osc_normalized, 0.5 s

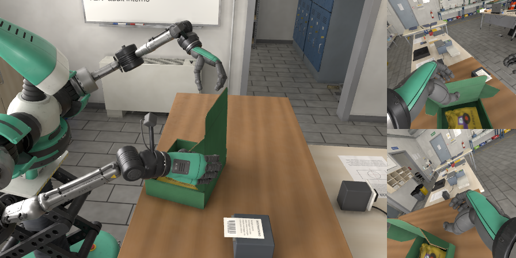R 662 -226 1115, 27 86 -43, 95 -30 1, 45, tips 14 17 124, 21 77 125, 4 77 125, -13 78 122, -27 80 109. L 657 60 1201, 2 -47 -88, -99 11 -8, 41, tips 15 -19 125, 21 -75 126, 4 -75 125, -13 -75 121, -28 -77 109. Base. Camera 697 -926 1597, -8 87 -49, 100 9 1

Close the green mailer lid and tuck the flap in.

[0.025, -0.128, -0.346, 0.285, -0.063, 0.000, 0.05, 0.000, 0.000, 0.000, 0.000, 0.000, 0.000, 0.000, 0.000, 0.000, 0.000, 0.000, 0.000, 0.000, 0.000, 0.000, 0.067, -0.254, -0.036, 0.100, -0.042, -0.115, 0.16, 0.000, 0.000, 0.000, 0.000, 0.000, 0.000, 0.000, 0.000, 0.000, 0.000, 0.000, 0.000, 0.000, 0.000, 0.000, 0.000, 0.000, 0.000]
